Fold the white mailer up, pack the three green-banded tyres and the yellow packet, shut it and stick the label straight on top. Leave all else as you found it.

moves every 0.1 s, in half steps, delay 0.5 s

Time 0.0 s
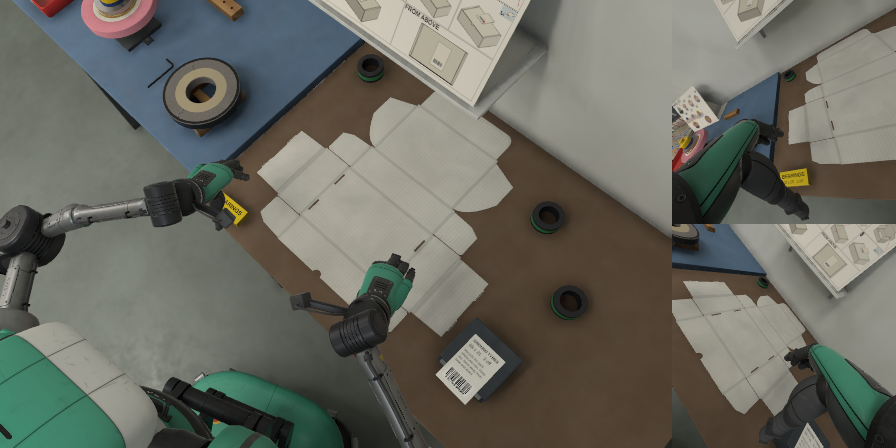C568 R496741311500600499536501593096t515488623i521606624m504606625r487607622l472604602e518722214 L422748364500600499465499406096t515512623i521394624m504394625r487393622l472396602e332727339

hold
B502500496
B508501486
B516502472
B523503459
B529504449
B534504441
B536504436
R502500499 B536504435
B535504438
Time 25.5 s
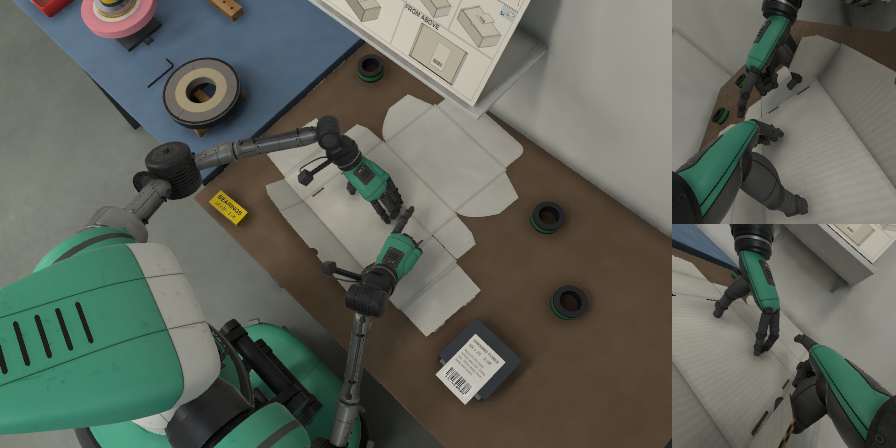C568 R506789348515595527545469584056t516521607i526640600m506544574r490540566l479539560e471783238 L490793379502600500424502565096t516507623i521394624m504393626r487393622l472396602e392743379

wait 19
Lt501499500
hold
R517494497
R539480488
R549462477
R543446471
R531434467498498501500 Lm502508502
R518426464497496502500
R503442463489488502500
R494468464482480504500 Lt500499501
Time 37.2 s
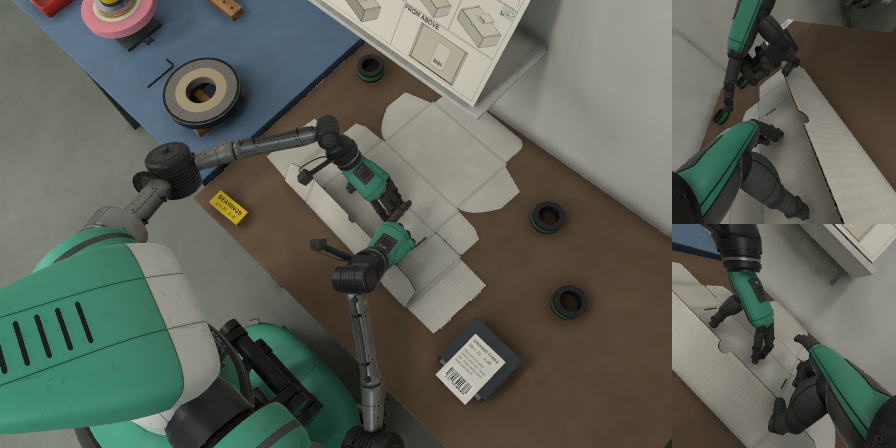C568 R501778347509599513555485582057t517520607i526641600m506544574r490540566l479539560e492773246 L490794379503600500424502565096t515512623i521394624m506395626r487393622l472396602e392743379

R504496491498492501500 L446494434503508505500
R504496491498492501500 L448496438m499498499
R502498492498492501500 L458498446
R505500492498492501500 L469500456498494501500m499497499
R505500492498492501500 L475502463498490501500
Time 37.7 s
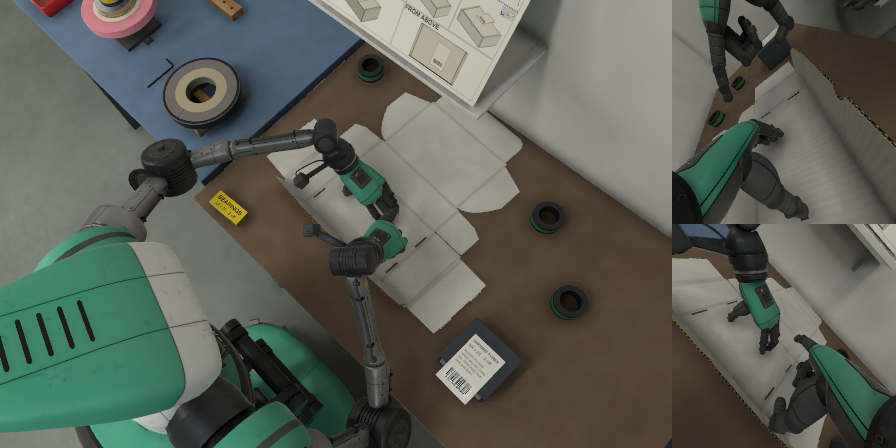C568 R495770341495600493553509584056t517521607i526641600m506544574r490540566l479539560e495769256 L486793375500600500426500567096t515512623i521394624m504395626r487393622l472396602e389742381

R505498492498494501500 L484500474500492500500
R505496492498492501500 L494500490500494500500
R505498492498492501500 L520496530498498501500
R505498492500492500500 L546494568498502501500
R506498491500492500500 L557492587e558488500
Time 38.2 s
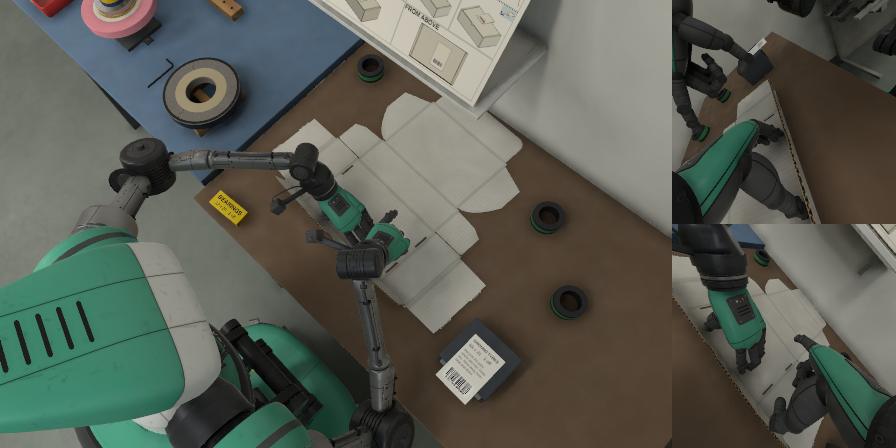C568 R496769338495599491546511588056t517521607i526641600m506544574r490540566l479539560e496769254 L475792360498600502427497568096t515512623i521394624m504394626r487393622l472396602e377743382

R506498491498492501500 L555494583500502500500e560486499
R505498492498492501500 L542504566502502499500
R505498492498494501500 L529516543502502499500
R502496492498494501500 L515526524
R503498493498492501500 L505532509
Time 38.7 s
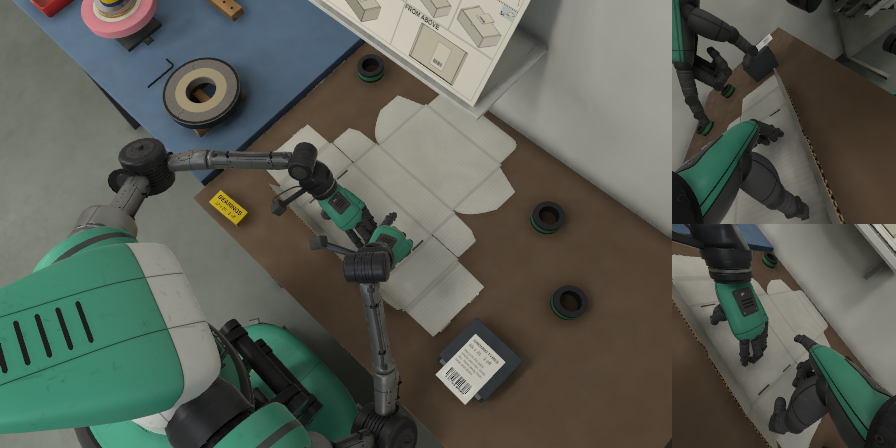C568 R497768336495599489540512591056t517521607i526641600m506544574r490540566l479539560e497768253 L477791364498600501424497565096t515512623i521394624m504394626r487393622l472396602e379743382

R502498496 L498530501m499500500
Lm498500501
Lm498501501
L498524501m497500502
R503502501 Lm497500502
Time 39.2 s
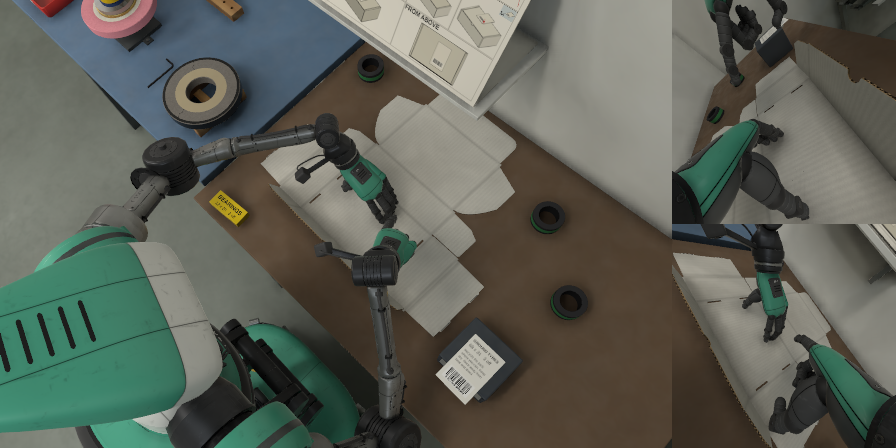C568 R498768334495599488534513593056t517521607i526641600m506544574r490540566l479539560e498768251 L487793380498600501425498566096t515512623i521394624m505394625r487393622l472396602e391741381

Lm496500502
Lt499500500m496500502
Lm496500503
Lt499499500
hold
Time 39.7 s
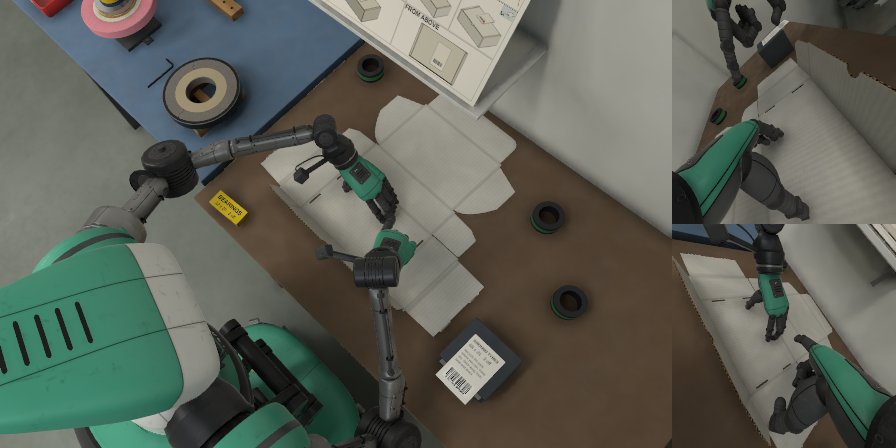C568 R498767334495599487531514594056t517521607i526641600m506544574r490540566l479539560e499768251 L487794380502600500425501567096t516512623i521394624m506394624r487393622l472396602e391743380

Lm495499502
hold
Lt501501501
hold
hold
hold
Lm495498501
hold
hold
Lm494498501
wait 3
R509498473489490502500e526480482
R513494445479478501500e552458462
R518490433476474503500e557448451
R517490431474474504500e553446452 Lm496499501
R515490432474474504500e547444450
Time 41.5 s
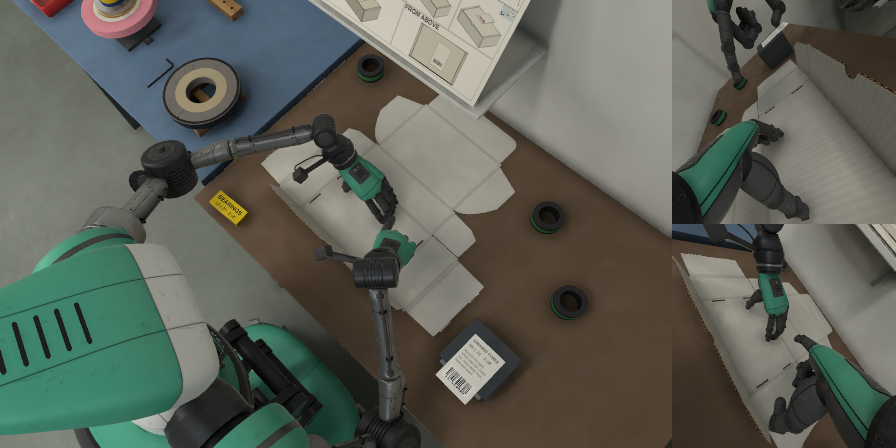C568 R498767333495599487531514594056t517521607i526641600m506544574r490540566l479539560e499768251 L487794379502600499426502567096t515513623i521394624m504394625r487393622l472396602e390743380

R515492432474476504500e542442449
R517492431474476504500e536440448
R514492431476474503500e530440449 Lm496500501
R508496432477476505500e524440448 Lt499499500m497500501
R499502433479480504500e518442445
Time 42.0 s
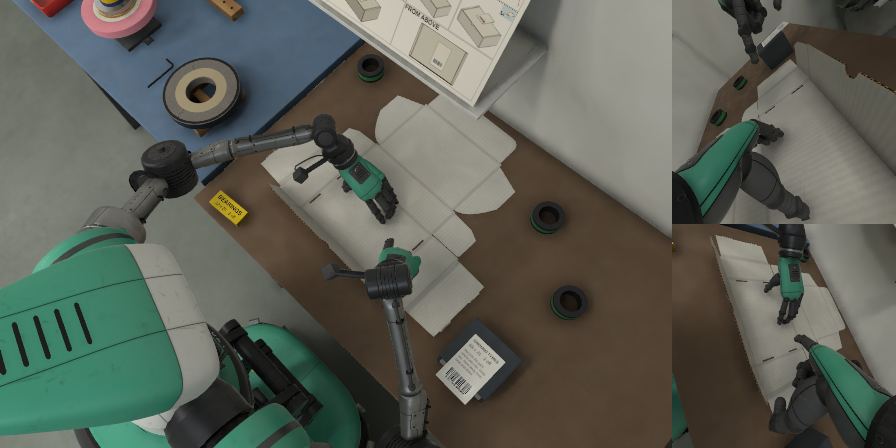C568 R501765319498596471515529594056t517521607i526641600m506544574r490540566l479539560e510758242 L487794380502600500426502567096t516513623i521394624m503393625r487393622l472396602e390743380

R478518436487488501500e507444435 Lm497500501
R461538447494494501500e497458434
R474564469e490486452
R496580493 Lt500499500m497501501
R506556506 Lt500498500
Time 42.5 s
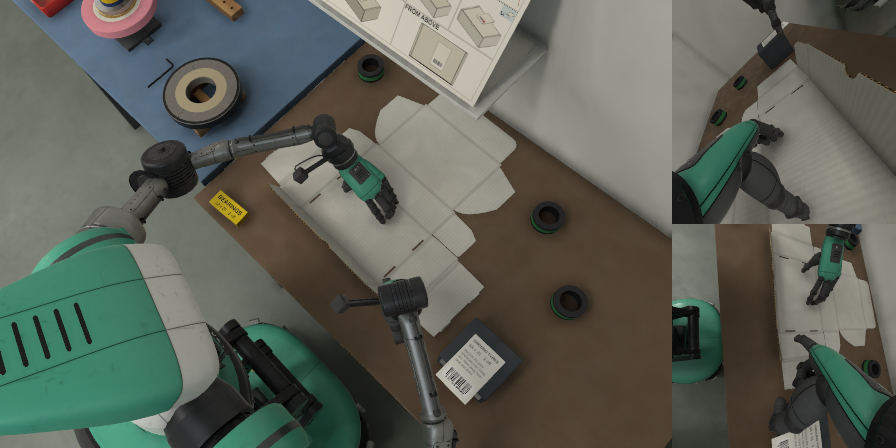C568 R504763300506587451493549587056t517521607i526641600m506544574r490540566l479539560e519742228 L487794380502600500426502567096t515513623i521394624m503393625r487393622l472396602e390743380

R505522504 Lt500497500m498501502
Lt501497501
Lm497501502
Lm497502502
hold
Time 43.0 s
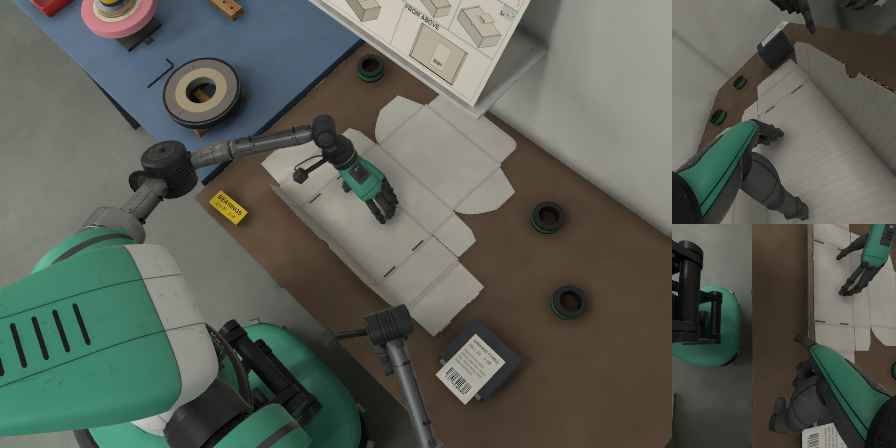C568 R498775288508584446488555583056t517521607i526641600m506544574r490540566l479539560e518735215 L487794380502600500426502567096t515512622i521394624m503393625r487393622l472396602e391742380

hold
hold
Lm498503502
Lt501498500
hold
L498524501
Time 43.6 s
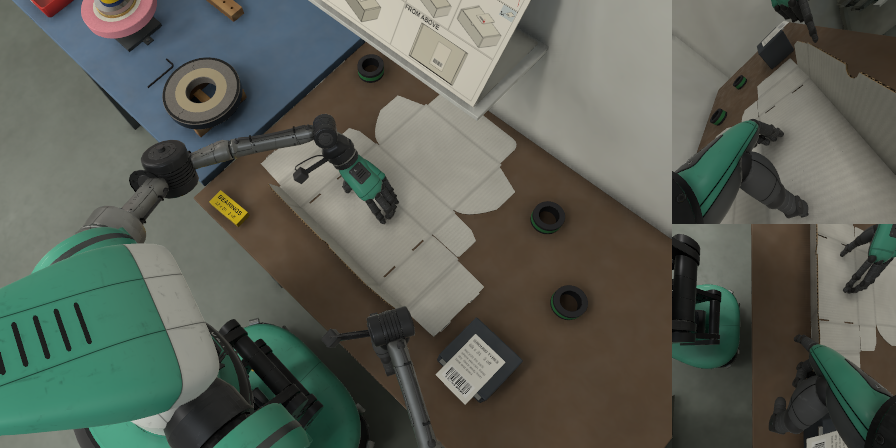C568 R498777288508584446488554583056t517521607i526641600m506544574r490540566l479539560e518736214 L487794380502600500426502567096t515509623i521394624m504393625r487393622l472396602e391742380

Lt500498501
hold
Lm498504503
hold
Lt500499500
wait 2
R523500519
R554500547
R569498568 Lm497503501
R565492575
R541488583
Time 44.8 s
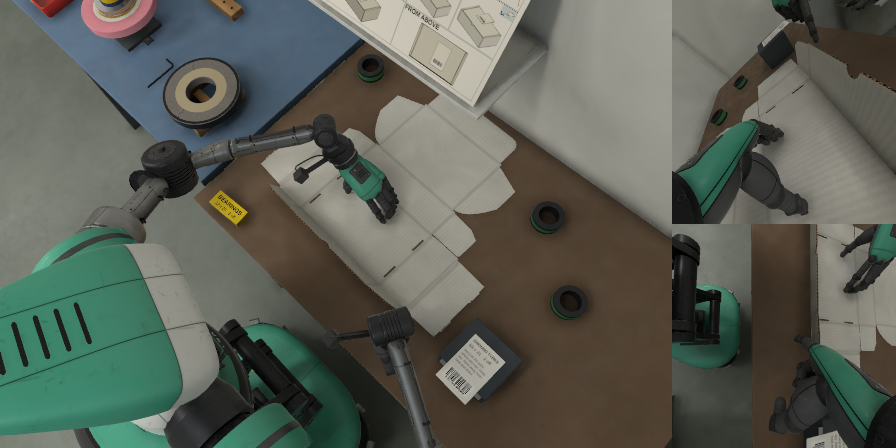C568 R498777288508584446488554583056t517521607i526641600m506544574r490540566l479539560e518736214 L488793380502600500426502567096t516508623i521394624m504393626r487393622l472396602e391742380

R508486591i500500501
R474490588
R444496574i499500501e495504576 Lm498503502
R423504547i499501499e500492549
R413510518i500504495e498498527
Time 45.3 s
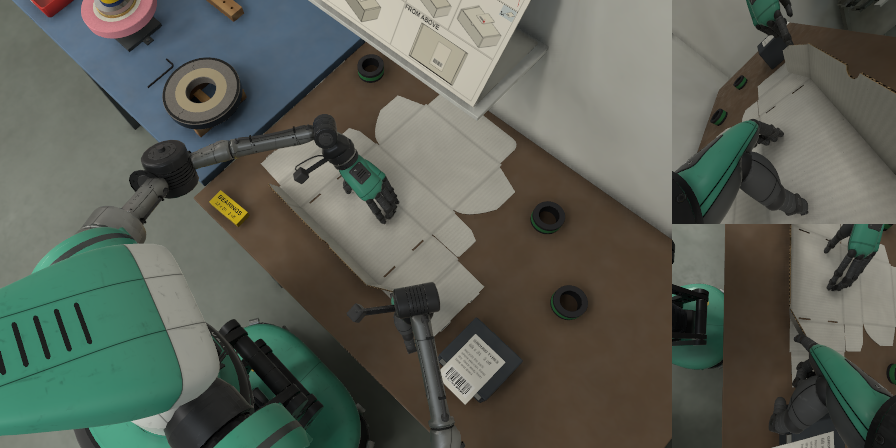C568 R510776300508584446488555583056t517521607i526640600m506544574r490540566l479539560e520739226 L488794380502600500426502567096t516508623i521394624m504393625r487393622l472396602e391742380

R432512504i502504495e496508512
R469508500i504504495
Ri506504495
R504502502i506504495
Ri504504495 Lm497504502
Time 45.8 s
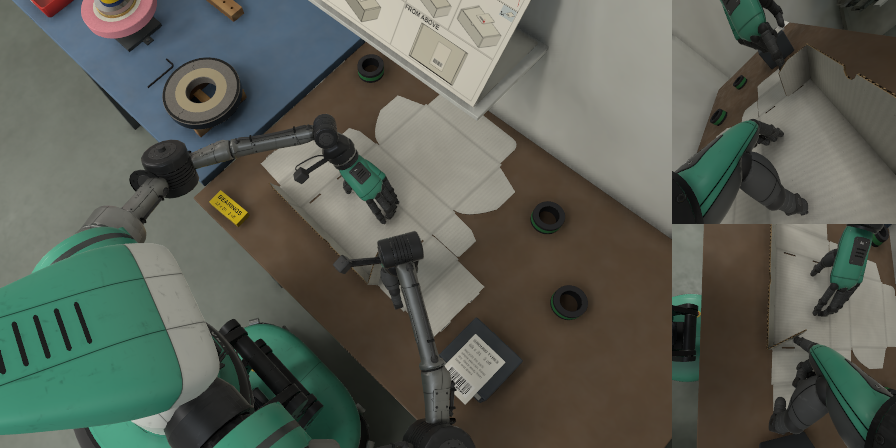C568 R501774320508584446488555583055t517521607i525639602m506544574r490540566l479539560e519740248 L488794380502600500426502567096t516508623i521394624m504393625r487393622l472396602e391742380

Ri501504495
Ri497504495
Ri494503496
Ri492501499
Ri494498503
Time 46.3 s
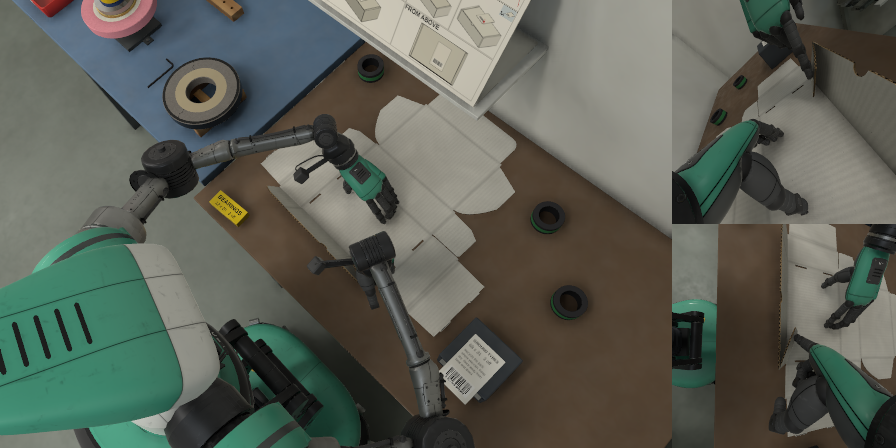C568 R492776320508584446488554583057t517521607i529643598m506544574r490540566l479539560e519741249 L488794380502600500426502567096t516508624i521394624m504393625r487393622l472396602e391742380

Ri498494507 Lm498504502
Ri504492510
Ri510494507
Ri511501499
Ri511503495
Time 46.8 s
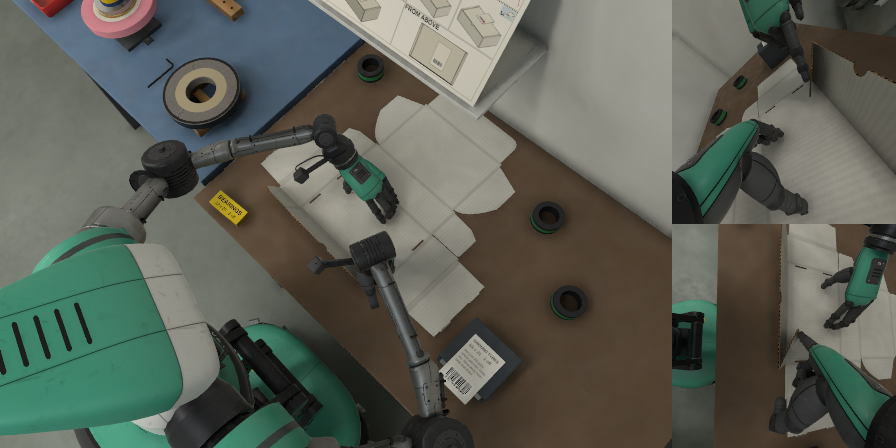C568 R492776320508584446488554583060t517521607i524648591m506544574r490540566l479539560e519741249 L488794380502600500426502567096t516508624i521394624m504393625r487393622l472396602e391742380

Ri507504495
Ri500504495
Ri492505495 Lm498505502
Ri490505494
Ri490504494
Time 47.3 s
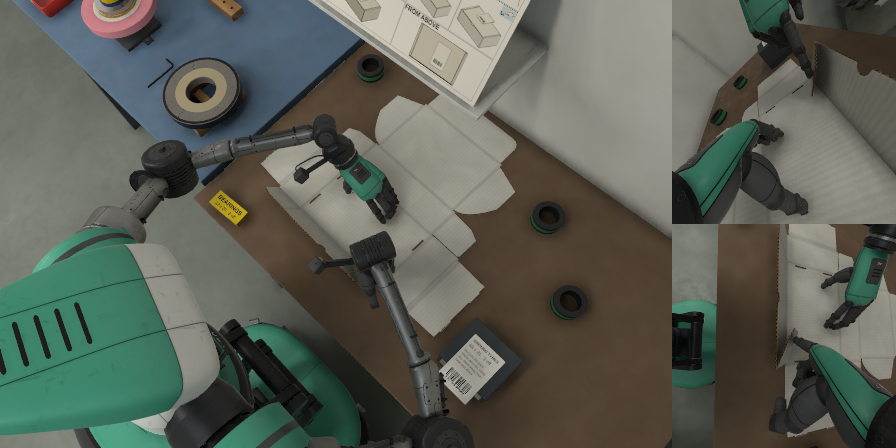C568 R492776320508584446488554583055t517521607i529639602m506544574r490540566l479539560e519741249 L488794380502600500426502567096t516508624i521394624m504393625r487393622l472396602e391742380

R518488499i491504494
R547462493i496504494e515470486
R567440483i503502498e523448472
R563430469i507497504e524438459
R556440473504498502500i506496506e519444458
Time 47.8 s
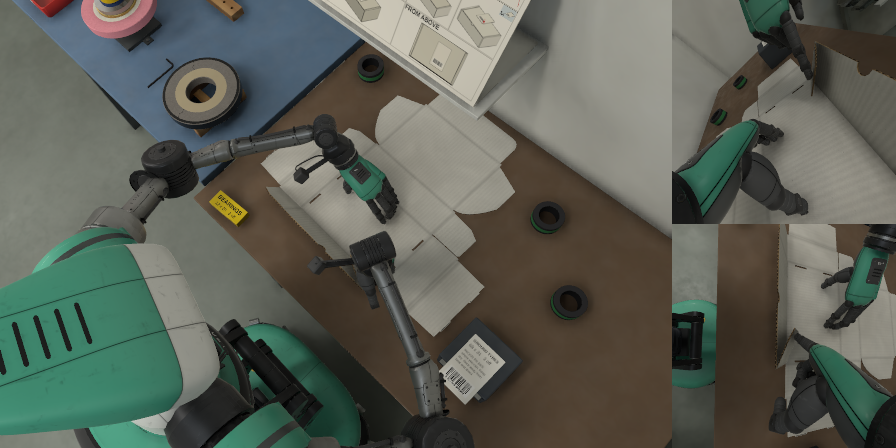C568 R492776320508584446488554583058t517521607i526644597m506544574r490540566l479539560e519741249 L488794380502600500426502567096t516508624i521394624m504393625r487393622l472396602e391742380

R555470502514492503500i504497503e509472469
R556498534522488505500i502500500e501496486
R559518555526486508500i501498502
R560526564530484507500
R559530567533484508500e493530511
